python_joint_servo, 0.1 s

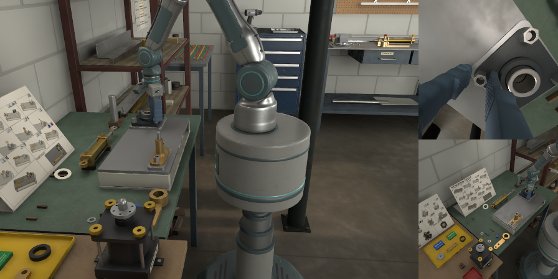R joints 16 24 126 0 31 132, 434 -118 933, -2 1 -100, 52 -85 -1, 28. Torso joints 207. Base. Camera 69 1198 1441, 10 -91 -41, -99 -11 0
arm.servo_j([0.286, 0.419, 2.199, 0.002, 0.537, 2.304])
arm.gripper.move(0.028)
torso.move(0.207)
base.move(0.000, 0.000, 0.000)

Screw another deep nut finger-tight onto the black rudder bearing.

arm.servo_j([0.270, 0.415, 2.195, -0.004, 0.539, 1.819])
